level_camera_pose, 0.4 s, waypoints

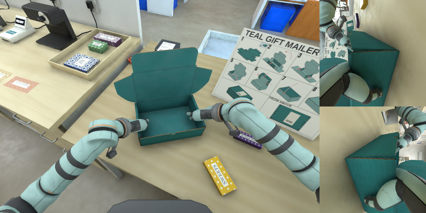R 145 519 351, -6 78 62, -100 1 -10, 5, tips 11 30 104, 18 46 104, 4 49 104. L -83 516 307, -14 77 62, -98 -1 -20, 4, tips 13 -29 104, 14 -45 103, 3 -46 103. Base. Head 0 45. Camera 547, 0 80 60, 100 0 0
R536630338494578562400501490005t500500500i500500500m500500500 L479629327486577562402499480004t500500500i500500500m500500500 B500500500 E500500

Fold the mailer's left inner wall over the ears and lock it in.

R536630338494578562401501490000t502513495i499492497m501498499 L479632327489575565402501482000t500487496i503502500m500499500
